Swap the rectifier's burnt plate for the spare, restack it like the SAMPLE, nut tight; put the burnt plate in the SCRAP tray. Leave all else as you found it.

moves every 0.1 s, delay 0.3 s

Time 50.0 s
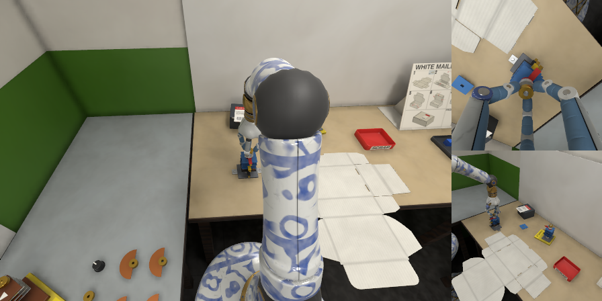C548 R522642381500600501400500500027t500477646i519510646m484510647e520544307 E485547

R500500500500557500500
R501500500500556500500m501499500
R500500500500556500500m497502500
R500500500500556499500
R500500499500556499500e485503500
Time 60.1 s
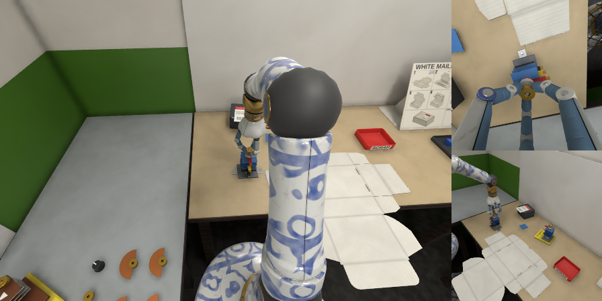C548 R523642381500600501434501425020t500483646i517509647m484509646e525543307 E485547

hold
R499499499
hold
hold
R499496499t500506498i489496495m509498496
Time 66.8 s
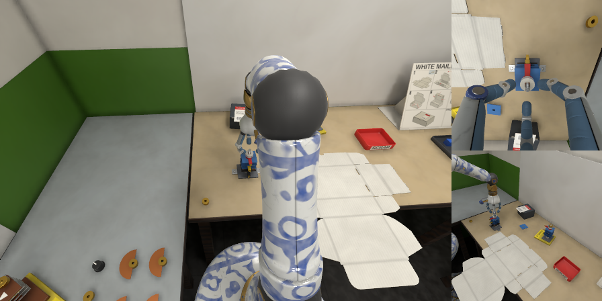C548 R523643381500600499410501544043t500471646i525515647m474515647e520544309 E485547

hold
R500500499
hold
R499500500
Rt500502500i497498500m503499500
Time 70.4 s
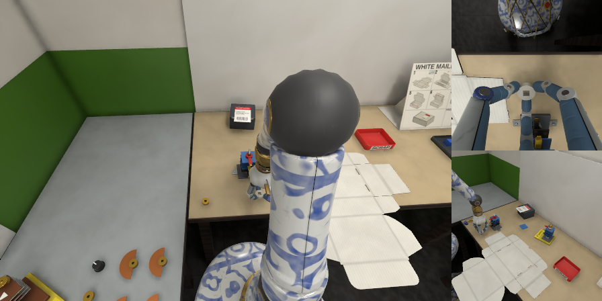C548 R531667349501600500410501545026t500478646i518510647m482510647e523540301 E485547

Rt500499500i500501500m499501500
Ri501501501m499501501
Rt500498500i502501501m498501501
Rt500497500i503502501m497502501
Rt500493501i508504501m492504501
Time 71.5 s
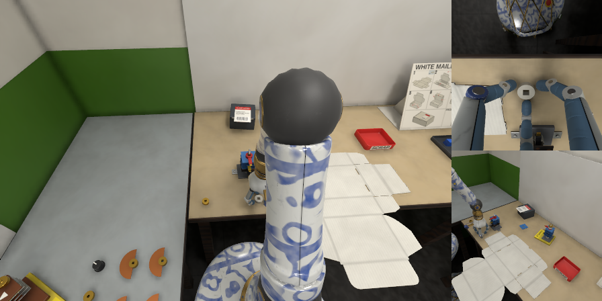C548 R531671349501600500410500545043t500470646i525514645m475514645e523541303 E485547

Rt500505499i494496499m507496499
Rt500505499i493496499
R500502500i495497499m505497499
R499496500t500501500i499500500m500500501
R499487501t500497501i506503501m494503501
R499473502t500494502i509505502m492505502
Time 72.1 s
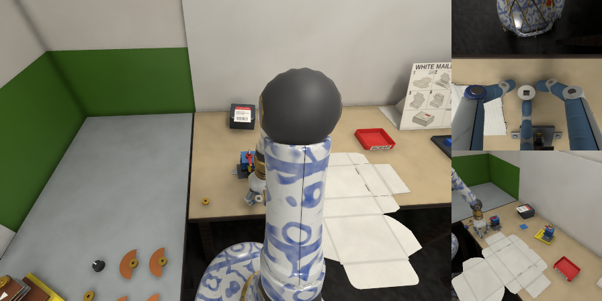C548 R531672349501600500410501545036t500471645i521512645m479512645e523542304 E485547

R499462505t500500501i502501502m499501501
R497456511t500502500i498499500m503498500
R496453517t500506498i492495498m508495498
R494454524t500501500i499500500m499500500
R493456530t500503499i497498499m502499499
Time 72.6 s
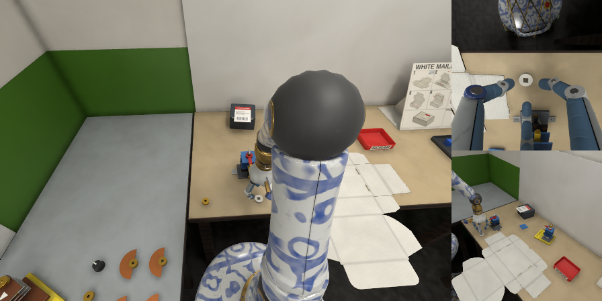C548 R530657351500600500411500545043t500470646i526515646m475514646e525537293 E485547

R491461536t500500501i502501501m498501501
R490466540t500501500i498499500m502499500
R489474545t500503499i494497498m506497498
R490483546t500500501i501501501m499501501
R493505533t500499501
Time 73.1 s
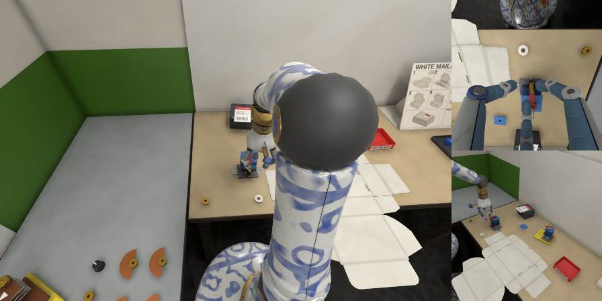C548 R526635367501600500410501545037t500473646i522513646m477513646e524538293 E485547

R496525517
R498535506
R499535502
R500528500i501500500
R501519500
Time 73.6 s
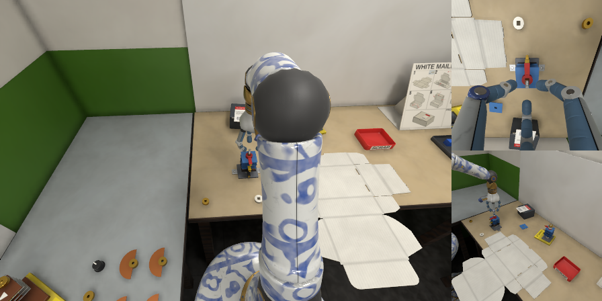C548 R523640381501600500410501545038t500473647i523514647m477514647e520544307 E485547

R501510500
R500503500
hold
hold
Rm499501500
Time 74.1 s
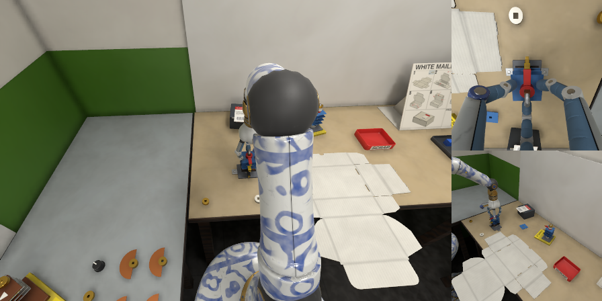C548 R523648382500600500410500545038t500473647i523513646m477513646e520546311 E485547

hold
Rm498501500
Rt500504500i497498500m503498500
Rt500505500i496498500
Rt500505500
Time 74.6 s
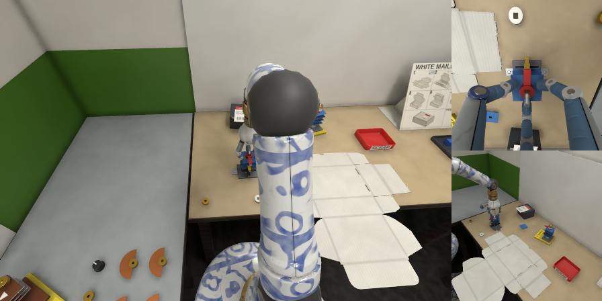C548 R523648381501600500410500545038t500473647i523513646m477514646e520545310 E485547

Rt500505500i496498500m503498500
Rt500505500i496498500m503498500
Rt500505500m503498500
Rt500505500i497498500m503498500
Rt500499500i501500500m503498500
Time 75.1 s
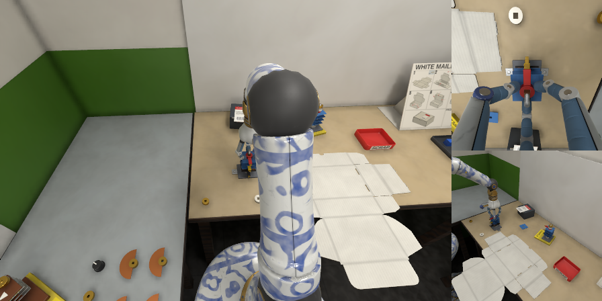C548 R523648381501600500410500545026t500480646i518511646m481511646e520546310 E485547

Rt500502499i498499499m501499499
Rt500505498i494496498m505497498
R500499500t500506497i493496497m505497497
R500494500t500506498
R500486500m505497498
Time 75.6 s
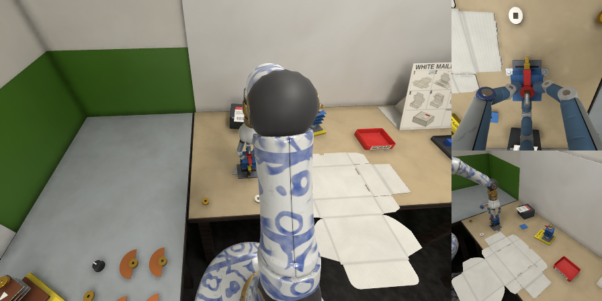C548 R523648381501600500410500545023t500482646i517510646m483510646e520545310 E485547

R500476500
R500470501
R500467500
R503471504e499497494
R513482514
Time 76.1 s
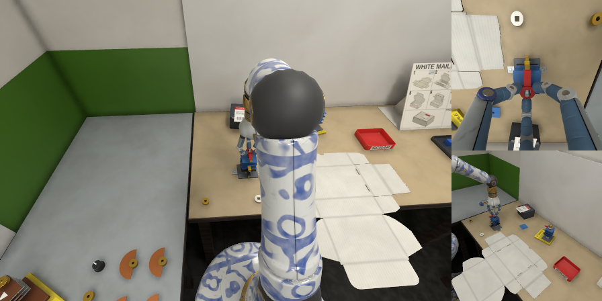C548 R523639381501600500410500545022t500483646i517510646m483510646e520543307 E485547

R521498525
R527513531
R528524531
R526532529
R524538526
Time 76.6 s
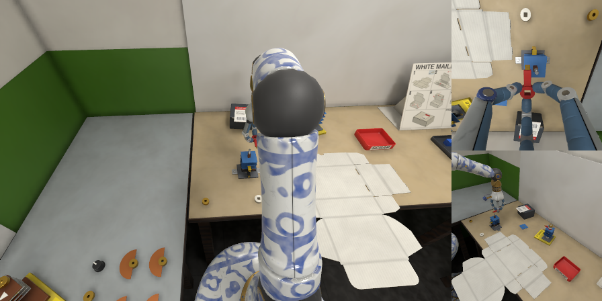C548 R531634390501600500410501545022t500483646i517510646m483510646e522547313 E485547

R520542522
R516544518
R511546512
R507544508
R504536504
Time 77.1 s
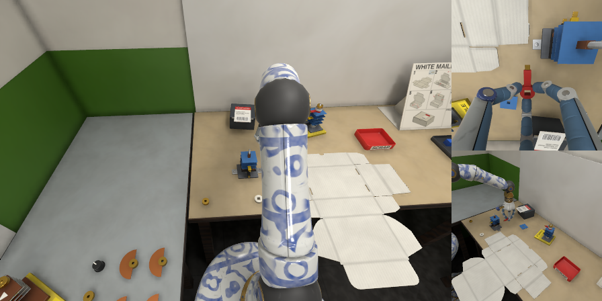C548 R542654403501600499410501544022t500483646i517510646m483510646e526560330 E485547

R502526501
R500518499
R499511499t500503499i497497499m504498499
R499505500t500501500i499499500m501500500
Rt500499500i501500500m499500500
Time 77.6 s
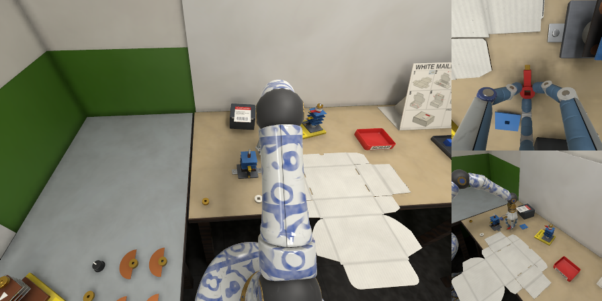C548 R544671405501600500410501544022t500483646i517510646m483510646e528568336 E485547

R500503500500500501500t500498500i501501500m498501500
R500503500t500497500i502501500m498501500
Rt500496500i503502500m497502500
Rt500489501i507504501m493504501
Rt500488501i509505501m491505501
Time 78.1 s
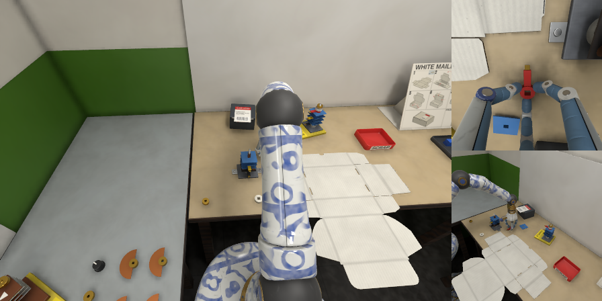C548 R544672405500600500410500545024t500482646i517511646m482510646e528568336 E485547

Rt500488501i510505501m490505501
Rt500491501i508504501m492505501
Ri505502501m495503501
Rt500501500i499499500m502499500
Rt500506499i493496498m507496498
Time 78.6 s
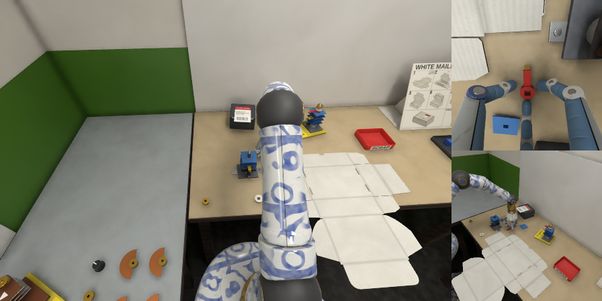C548 R544672405500600500410500544043t500471646i525515646m475514646e528568336 E485547

hold
Rm505497499
Rt500503500m503499500
R499498500t500501500i500500501m500500501
R499492500t500495501i507504502m493504502
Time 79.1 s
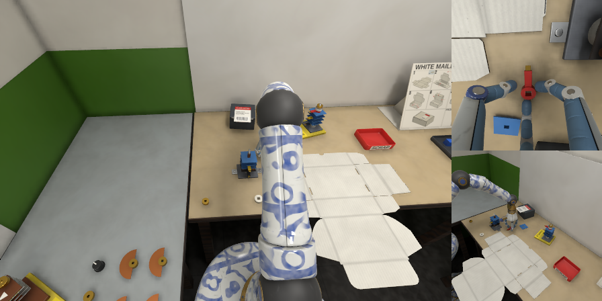C548 R545672405500600500410500545032t500474645i520511644m480511644e528568337 E485547

R499480499502500500500t500487501i514508502m486508502e496489491
R498467498504500500500t500486501i515508501m485508501e495479483
R494457495506500501500i510506501e496472475
R492452491507500501500m495503500
R487451486508500501500
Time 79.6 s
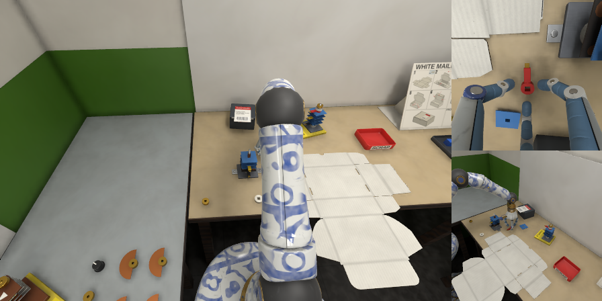C548 R544664405500600503410499544055t500463646i530518646m470518646e527563333 E485547

R482453482508500500500
R478457478508500500500
R474461475507500500500
R470468471507500501500
R467478468507500501500
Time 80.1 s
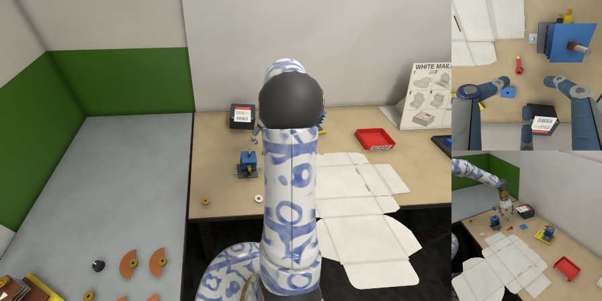C548 R536639398499598518410491544065t500460646i535520647m465520646e524546312 E485547

R473495474506499501500
R486518486
R496535496500500500500
R500539500
R500532500
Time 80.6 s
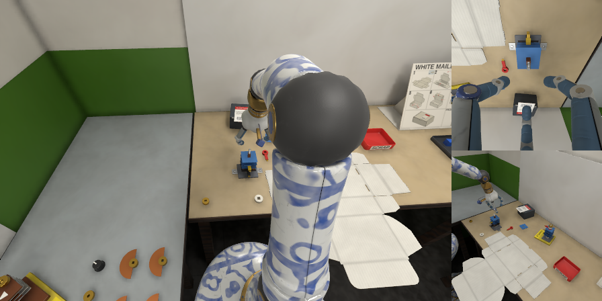C548 R523633385498596529410485542065t500460646i535520647m465520646e524538294 E485547

R500524500
R500514500
hold
hold
R500500500
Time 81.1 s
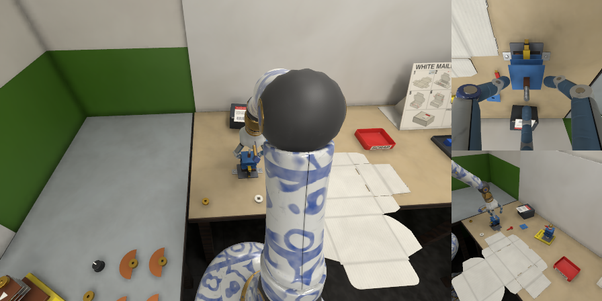C548 R522648385498596529410486542065t500460646i535520647m465520646e522540300 E485547

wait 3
Rt500505500i495497500m504497500
Rt500511500i490494500m509495500
Rt500505500i493496500m510494500
Rt500501500i498497499m501500500
Rt500508498i491493497m506497498
Rt500510498i490492497m506496498
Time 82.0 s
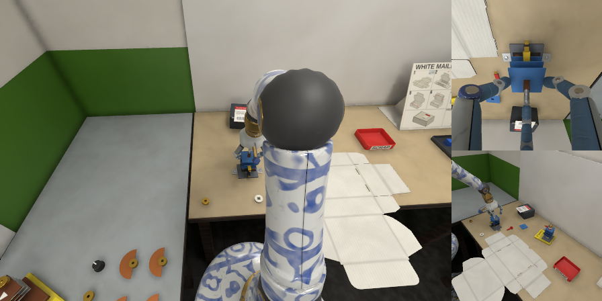C548 R523648385498596529410486542056t500464647i531520647m470517646e522540300 E485547

R500498500
R500494499m503498499
R500485499
R500475499
R500470499
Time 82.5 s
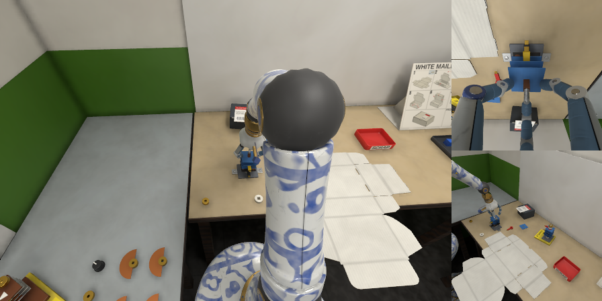C548 R522647385498596529410486542044t500467646i527518646m478512645e522540299 E485547

R500467500
R495470497
R486478491
R476493484
R468510479
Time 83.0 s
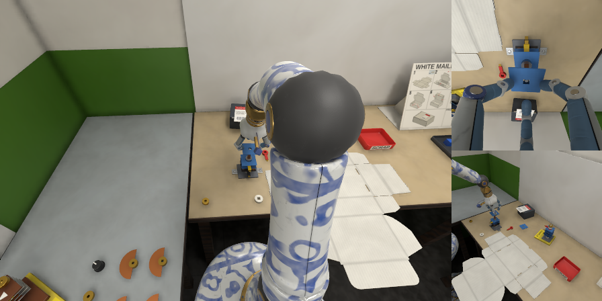C548 R522633384498596529410485542043t500467646i526518646m479512644e524537292 E485547

R465524478
R467532479
R471537481
R475541483
R480544487
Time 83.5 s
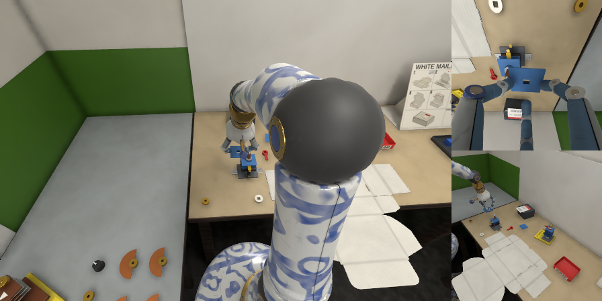C548 R508636375498596529411486542043t500467646i526518646m479512644e522536287 E485547

R486546490
R492542494
R496533497
R499524498
R500516499
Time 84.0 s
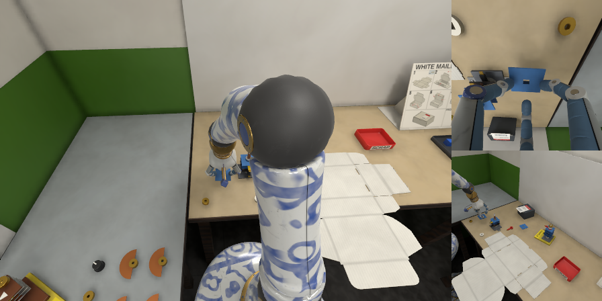C548 R497659368498596529410486542043t500467646i526518646m479512644e513540297 E485547

R500509500t500504498i496494498m499501500
Rt500499499i501497499m494504501
Rt500494500i508501500m488507502
R500501500t500492501i510502501m487507502
Rt500491501i510503501
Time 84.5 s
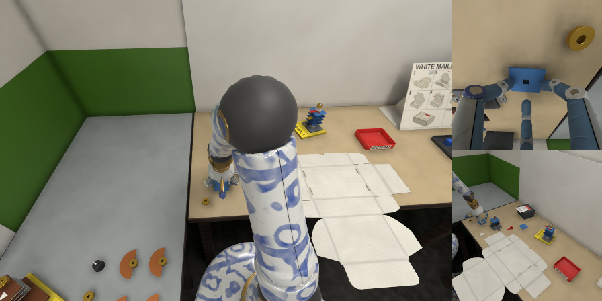C548 R496669367498596529410486542044t500467646i526519646m478512644e510543302 E485547

Rt500492502i508502501
Rt500498500i502501500
hold
Rt500502500
Rt500501500
